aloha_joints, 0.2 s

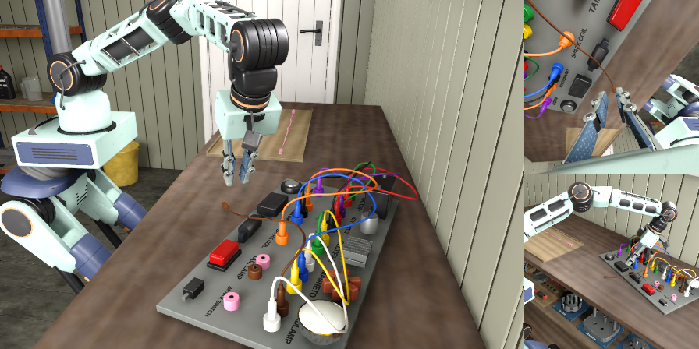R joints 18 63 -55 53 50 108 4, 486 -303 129, -19 39 -90, -89 -45 -1, 19. Torso joints 266. Base. Camera 600 -1015 446, -8 91 -40, 100 9 0
[0.306, 1.101, -0.957, 0.924, 0.868, 1.881, 0.078, 0.13, 0.266, 0.000, 0.000, 0.000]

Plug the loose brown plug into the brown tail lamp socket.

[0.354, 1.115, -0.815, 0.956, 0.832, 1.882, 0.158, 0.13, 0.266, 0.000, 0.000, 0.000]
